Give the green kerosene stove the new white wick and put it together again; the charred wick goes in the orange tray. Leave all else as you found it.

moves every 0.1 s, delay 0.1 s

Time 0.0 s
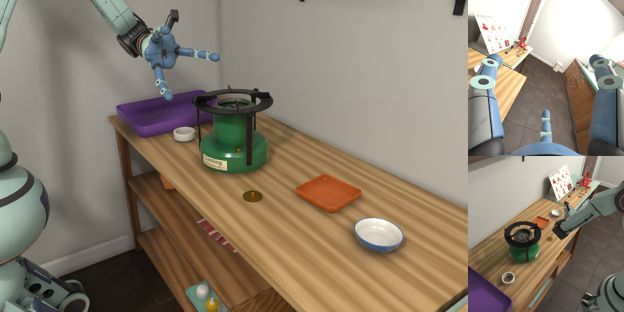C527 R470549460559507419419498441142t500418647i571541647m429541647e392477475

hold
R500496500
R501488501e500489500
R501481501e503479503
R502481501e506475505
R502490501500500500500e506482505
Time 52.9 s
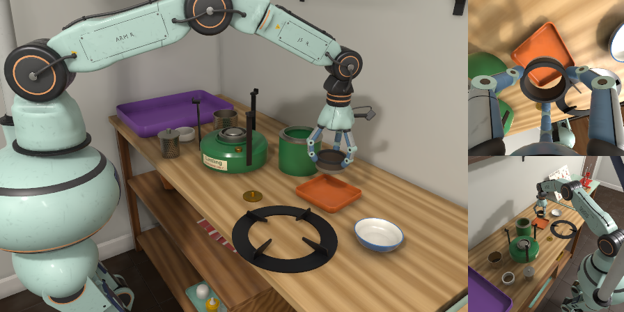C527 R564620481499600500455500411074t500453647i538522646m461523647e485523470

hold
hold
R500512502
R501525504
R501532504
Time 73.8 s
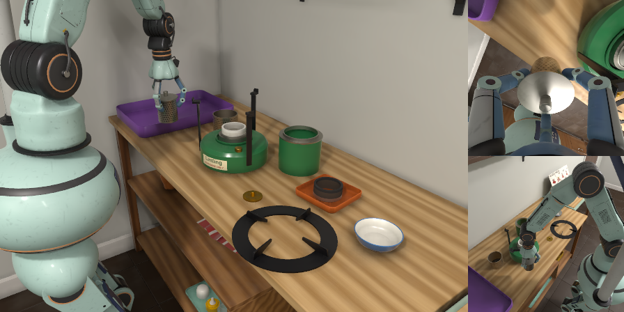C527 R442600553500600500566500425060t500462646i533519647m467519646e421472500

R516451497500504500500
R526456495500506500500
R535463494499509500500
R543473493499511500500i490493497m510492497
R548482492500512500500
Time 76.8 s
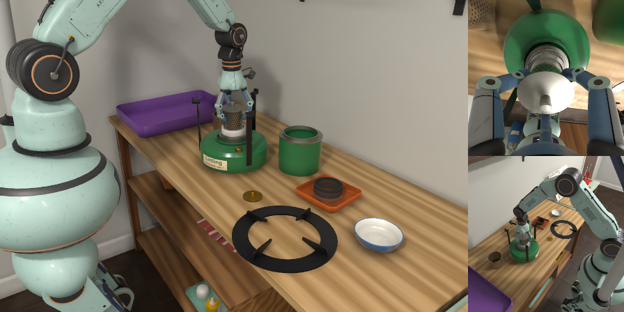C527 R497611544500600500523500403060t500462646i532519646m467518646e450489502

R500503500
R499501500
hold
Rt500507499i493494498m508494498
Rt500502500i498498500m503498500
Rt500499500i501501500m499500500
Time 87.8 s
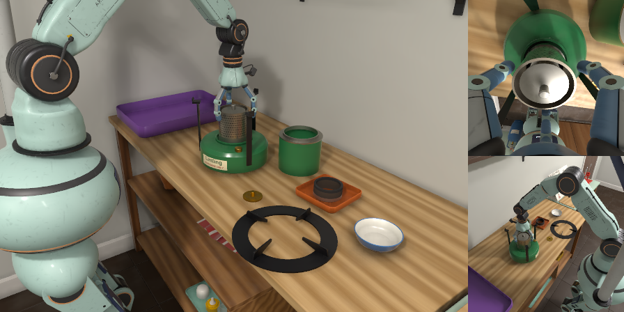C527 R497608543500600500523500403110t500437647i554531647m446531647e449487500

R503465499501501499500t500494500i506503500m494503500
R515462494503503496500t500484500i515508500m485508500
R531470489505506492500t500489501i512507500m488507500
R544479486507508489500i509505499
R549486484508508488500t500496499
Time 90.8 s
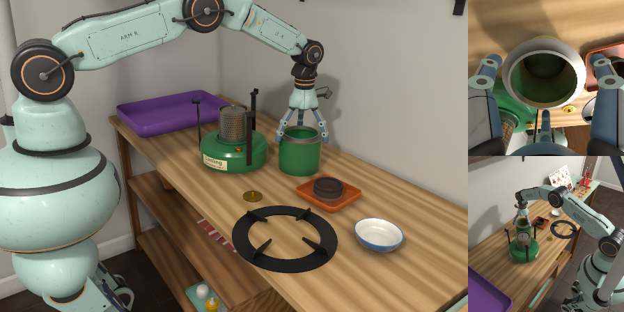C527 R550622527499600500488500401142t500418646i571541646m429541647e478524494

R500510500
hold
hold
Rt500501500i494497500m505497499
Ri489494500m510494499
Ri489494500m509495500
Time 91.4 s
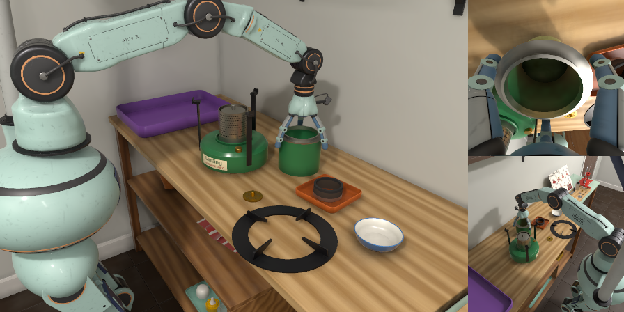C527 R550626527500600500488500401142t500418646i570540647m430540647e478528494

Rt500501501i490494500m510495500
Rt500503501i499500500m501499500
Rt500516505i484491503m517490503
Rt500530506i467481501m534480501
Rt500539504i454473496m546473496
Rt500536504m546472496
Ri454471495m546471495
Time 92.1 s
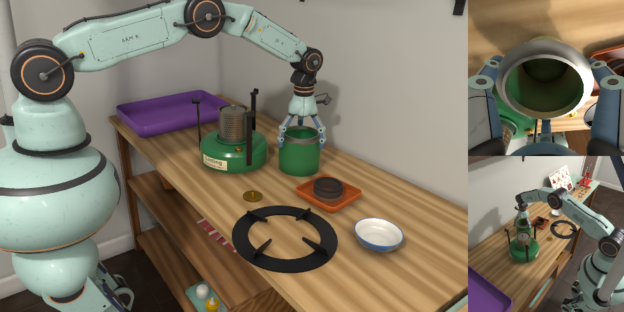C527 R550626527500600500488500401129t500424647i560536647m439536647e478527494

Rt500531504i455471496m545472496
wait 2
R500484500
R500466500
R500452500
R499448500
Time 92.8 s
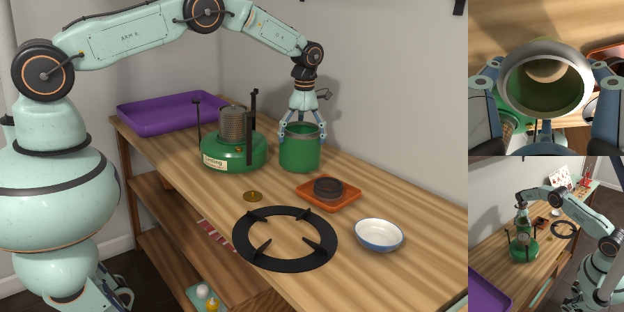C527 R551619527500600500488500401128t500425648i560537647m439537647e477523493

R498446500t500531504i455472496m546473496
R496446501
R491447503499498500500
R485451505499497500500
R476455508500496500500
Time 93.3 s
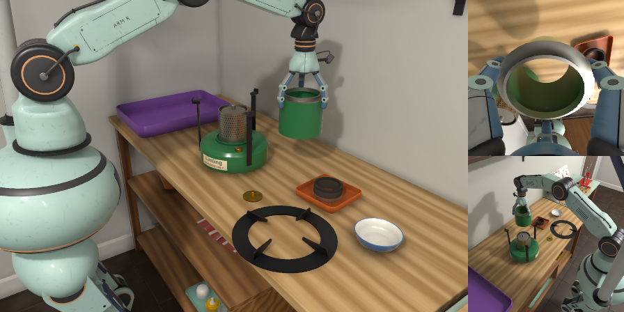C527 R548591528500600500489500401128t500425648i560537647m440537647e472508492

R468461510500494501500
R461468512500492501500
R455477514500492501500i454472496m546473496
R452486515500492500500
R451491516500491500500
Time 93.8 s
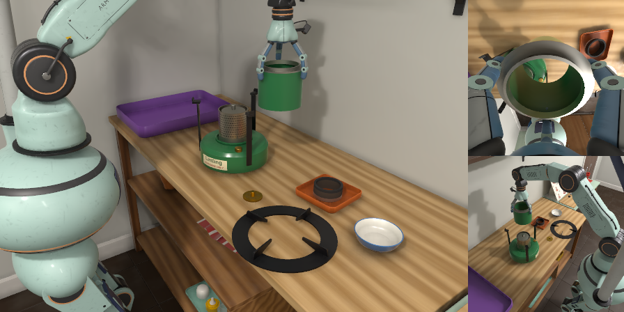C527 R530572533500600500501500400128t500425648i560537647m440537647e457488491

R450493516500490501500
R451494516500490501500
R455499515500492501500t500530504i453473496m547473496
R460505513500493501500
R476518507500495501500
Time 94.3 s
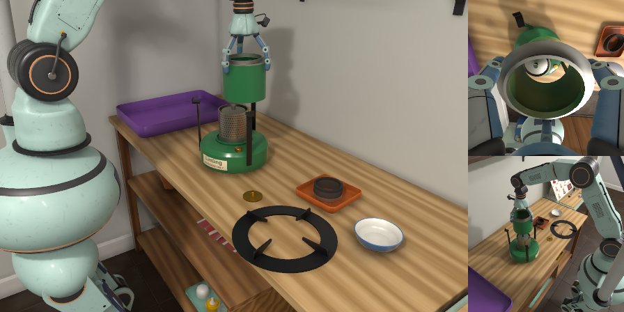C527 R504569542501600500518500402128t500425648i560537647m440537647e440475490

R491529503
R499535501
R501536500
R500534499
R500534500
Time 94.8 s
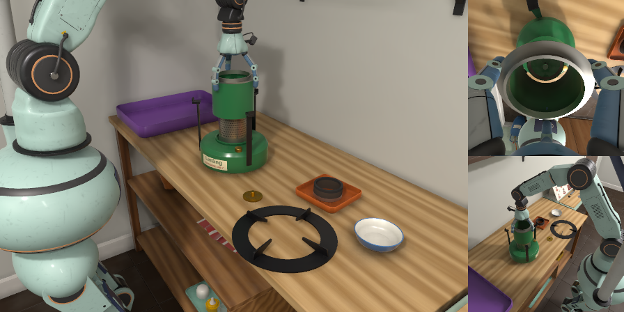C527 R497585544500600500523500403128t500426648i560537647m440538647e442478494

R500531500
R500526500t500529504i452473496m548474496
R500514500
hold
hold
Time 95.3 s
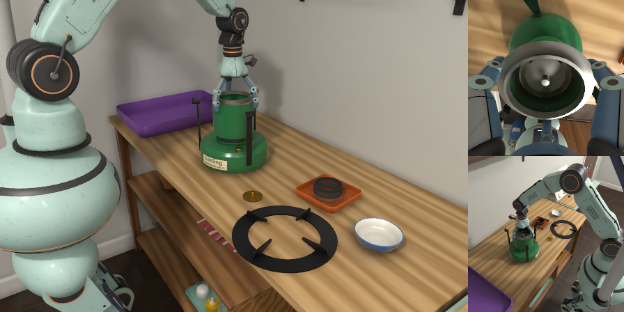C527 R497600544500600500523500403128t500426648i560537647m440538647e446484498

hold
hold
R499502500500500499500
R498506500500500498500t500528503i451474495
R498509500
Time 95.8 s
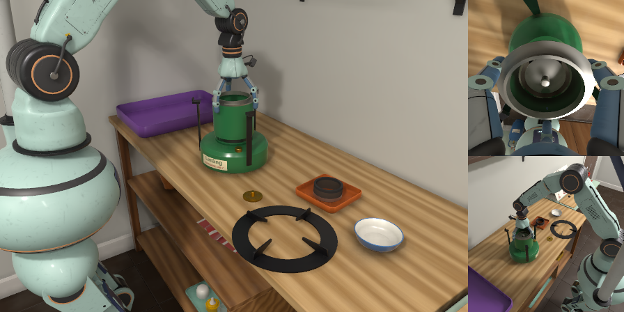C527 R497601544501600500523500403128t500426648i560537647m440538647e446483498

R499509500
R500510500
R500510500
hold
R500500500m549474495
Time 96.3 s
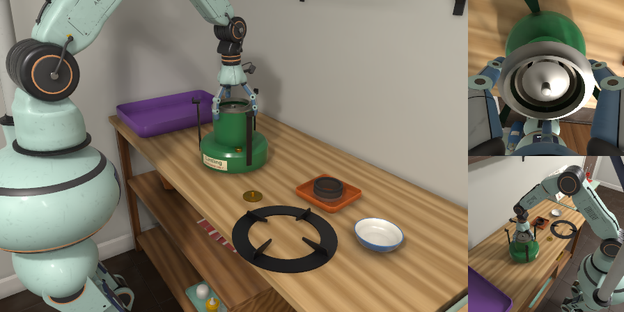C527 R497606544501600500523500403128t500427648i560538647m439538646e448486500

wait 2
R500501500t500513503i474486502m526487502
Rt500499500i500500501m500500501
Rt500498500i502501500m498501500
Rt500497500i503502500m497502500
Rt500495500i508504500m492503500
Rt500495500i509503500m491502500
Rt500496500i507501500m494500500
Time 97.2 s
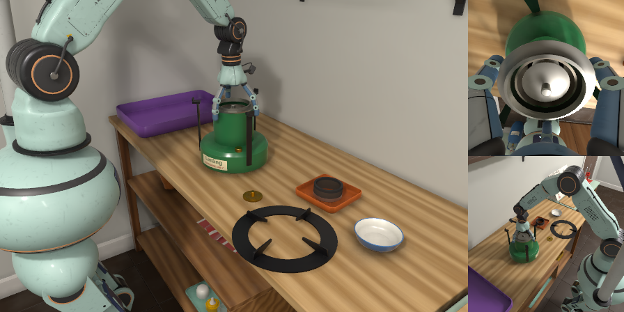C527 R497606544501600500522500403142t500420647i568542646m432542646e448486500

R500500500i501498500m499499500
Rt500501500
Rt500501500
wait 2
R500483500
R500465499
R500454495500499499500
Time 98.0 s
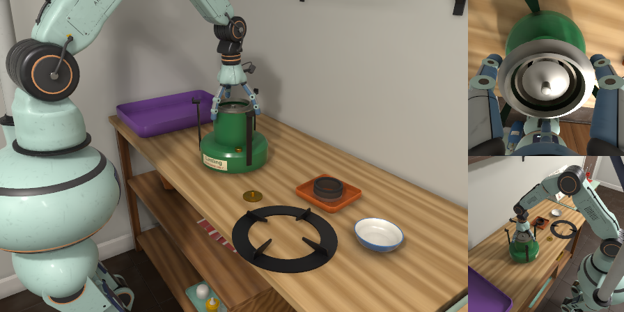C527 R497606544501600500523500403142t500418647i571541646m429541646e447485499

R501454488501499498500t500506500i494497500m506496500
R504468472502497496500t500512500i489494500m511493500
R506485456503495494500t500511500i490494500m510494500
R506498448503494493500t500509500i490494500m510494500
R506503447504494492500t500506500i490494500m510494500
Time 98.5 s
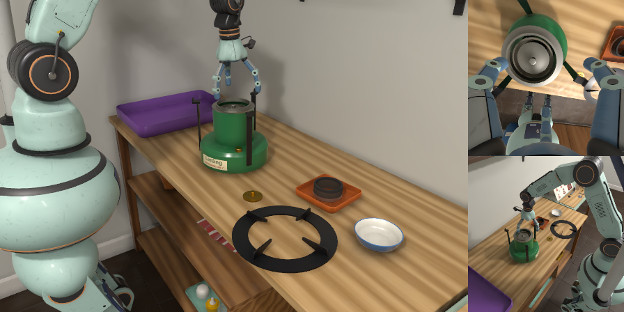C527 R499585532508600504527502404126t500429647i561536647m439535647e438472486

R506505446504493492500t500505500i490494500m510494500
R506505446503493492500t500506500i490494500m510494500
R506505447503494492500t500507500i490494500m510494500
R507505447504494492500t500508499i490494500m510494500
R506505447503494492500t500508500i490494500m510494500
